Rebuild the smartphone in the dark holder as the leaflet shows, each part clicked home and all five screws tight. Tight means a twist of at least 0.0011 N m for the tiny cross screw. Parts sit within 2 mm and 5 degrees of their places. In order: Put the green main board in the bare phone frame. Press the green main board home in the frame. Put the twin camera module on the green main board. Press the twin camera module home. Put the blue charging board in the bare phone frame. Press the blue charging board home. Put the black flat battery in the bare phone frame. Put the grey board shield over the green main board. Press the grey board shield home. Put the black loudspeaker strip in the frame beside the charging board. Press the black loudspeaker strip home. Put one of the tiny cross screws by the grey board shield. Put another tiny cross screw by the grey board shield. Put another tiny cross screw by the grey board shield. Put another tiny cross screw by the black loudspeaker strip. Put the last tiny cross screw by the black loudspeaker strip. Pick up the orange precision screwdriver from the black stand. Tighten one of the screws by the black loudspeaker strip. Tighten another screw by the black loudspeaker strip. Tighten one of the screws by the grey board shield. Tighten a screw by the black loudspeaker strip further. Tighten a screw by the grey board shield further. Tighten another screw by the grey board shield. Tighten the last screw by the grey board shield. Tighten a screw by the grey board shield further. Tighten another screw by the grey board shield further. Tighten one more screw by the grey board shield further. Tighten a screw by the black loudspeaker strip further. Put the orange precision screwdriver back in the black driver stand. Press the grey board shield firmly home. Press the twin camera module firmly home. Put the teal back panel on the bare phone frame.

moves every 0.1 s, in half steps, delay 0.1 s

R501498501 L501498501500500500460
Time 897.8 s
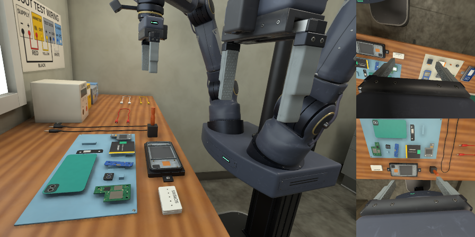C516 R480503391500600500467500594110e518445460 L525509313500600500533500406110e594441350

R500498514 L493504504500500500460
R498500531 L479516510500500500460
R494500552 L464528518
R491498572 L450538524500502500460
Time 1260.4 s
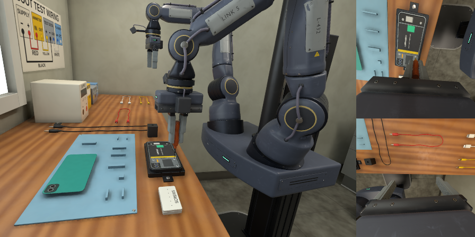C516 R469503486501600500467500594110e545441501 L502546368500600500600500508014e564439370

L503498497500626500500
L501498499500626500500
L501498499500628500500
L503500500500628500500
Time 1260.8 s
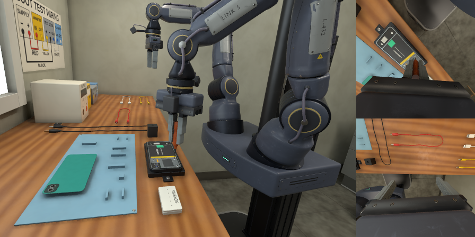C516 R469503486501600500467500594110e545441501 L502546368500600500569500428014e565440363

L503500500500628500500
L501500499500626500500
L501498499500624500500
L501498499500626500500
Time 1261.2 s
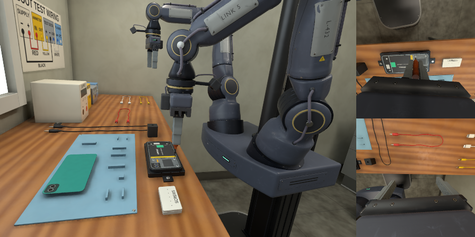C516 R469503486501600500467500594110e545441501 L502546368500600500487500401014e565441358

L501500499500626500500
L501500499500626500500
L500498500500626500500
L501498501499626501500
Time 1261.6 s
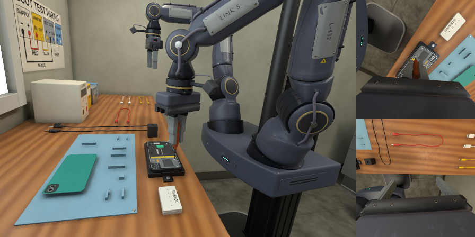C516 R469503486501600500467500594110e545441501 L502546367500600500415500448014e565442353

L501500501500628500500
L503500500500626500500
L501500499500626500500
L501498499499626501500e500504489
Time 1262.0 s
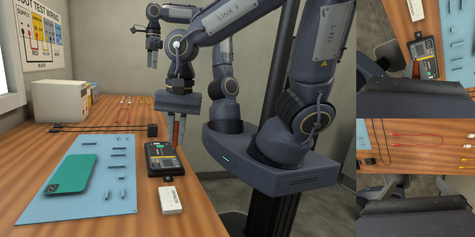C516 R469503486501600500467500594110e545441501 L502546368500600500406500534014e565444349

L501498501500626500500
L501500501500626500500
L501500501500626500500
L503498500500616500500
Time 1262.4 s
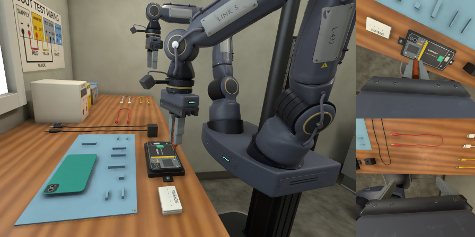C516 R469503486501600500467500594110e545441501 L502546368500600500468500595014e564445346

L503498500500576500500
L501500499501530501500
L500500500501506501500
hold
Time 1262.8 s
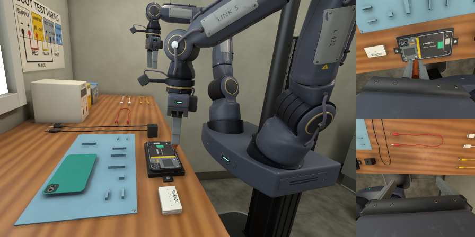C516 R469503486501600500467500594110e545441501 L502546368500600500502500600014e565446344

hold
L503496500
L503492500500492500500
L503492500500450500500
L503496500500404500500
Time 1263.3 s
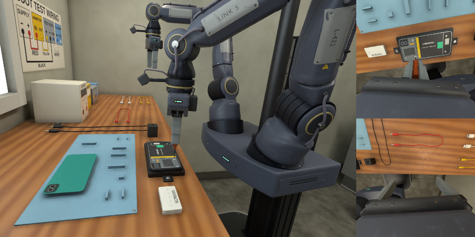C516 R469503486501600500467500594110e545441501 L502545368500600500497500600014e565445345

L503500500500380500500
L503500500500374500500
L501498499500376500500
L501498499500372500500
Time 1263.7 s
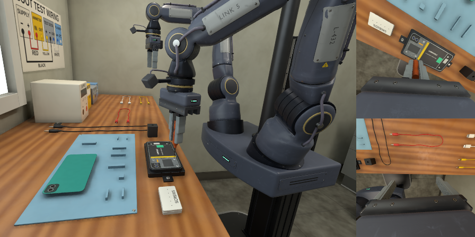C516 R469503486501600500467500594110e545441501 L502545368500600500424500565014e565444348

L501498499500376500500
L503500500500374500500
L503500500500374500500
L503498500500374500500
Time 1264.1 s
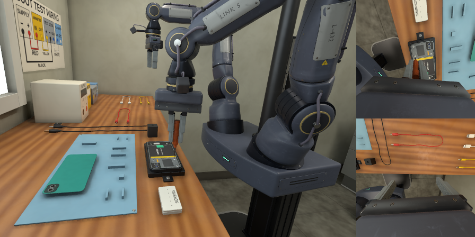C516 R469503486501600500467500594110e545441501 L502545367500600500402500481014e565443352

L503498500500376500500e500494525
L503498500500376500500
L503500503500376500500
L501498501500374500500
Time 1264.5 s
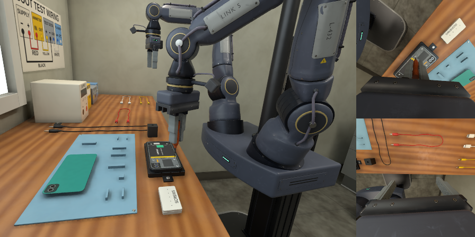C516 R469503486501600500467500594110e545441501 L502545367500600500452500412014e566441357

L503500500500372500500
L503498500501374501500
L501500501501374501500
L501498501500374500500
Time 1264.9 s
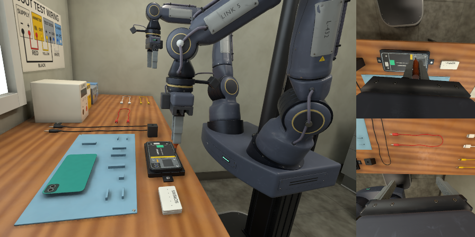C516 R469503486501600500467500594110e545441501 L502545368500600500540500408014e566440361

L501498501500376500500
L503498500500372500500
L503500500500374500500e496494535
L501500499500372500500
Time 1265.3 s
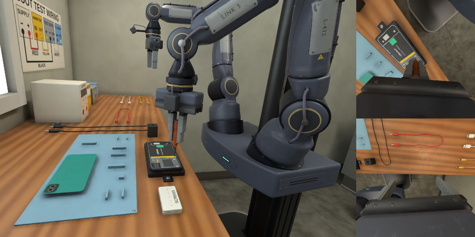C516 R469503486501600500467500594110e545441501 L502545368500600500596500473014e565439366

L500498500500374500500
L500498500500376500500
L500498500499374501500
L501500499499376501500
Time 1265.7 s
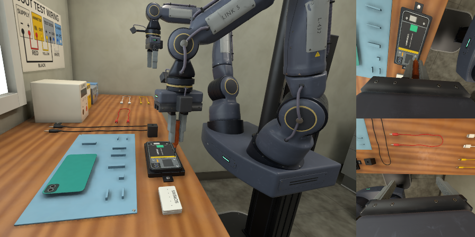C516 R469503486501600500467500594110e545441501 L502545368500600500581499559014e564439374

L503500500500376500500
L503502500500382500500e488504558
L500500500500424500500
L501500499499468501500
